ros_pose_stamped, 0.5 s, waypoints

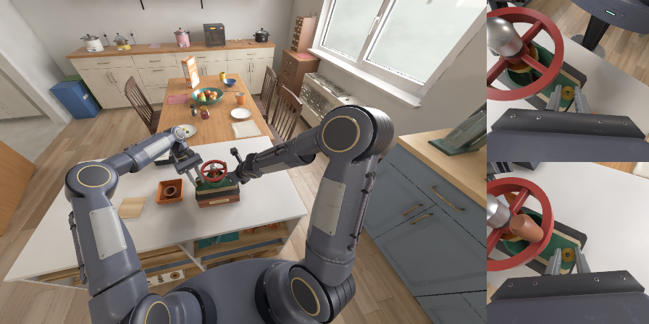R 508 -70 122, 48 28 -83, 49 -87 0, 26. L 512 86 125, -49 -26 -83, -48 88 1, 24. Base. Camera 51 -17 720, 66 -15 -73, -22 -98 0
right_pose: {position: {x: 0.5076, y: -0.0697, z: 0.1222}, orientation: {x: -0.925, y: -0.245, z: -0.282, w: 0.075}}
right_gripper: {position: 0.0258}
left_pose: {position: {x: 0.5119, y: 0.0863, z: 0.1254}, orientation: {x: 0.239, y: -0.926, z: 0.069, w: 0.284}}
left_gripper: {position: 0.0241}
base: {forward: 0.0000, left: 0.0000, turn_left: 0.000}

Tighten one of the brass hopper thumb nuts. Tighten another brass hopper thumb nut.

right_pose: {position: {x: 0.5072, y: -0.0698, z: 0.1216}, orientation: {x: -0.906, y: -0.310, z: -0.273, w: 0.091}}
right_gripper: {position: 0.0409}
left_pose: {position: {x: 0.5132, y: 0.0862, z: 0.1246}, orientation: {x: 0.306, y: -0.907, z: 0.091, w: 0.275}}
left_gripper: {position: 0.0351}
base: {forward: 0.0001, left: 0.0000, turn_left: 0.000}
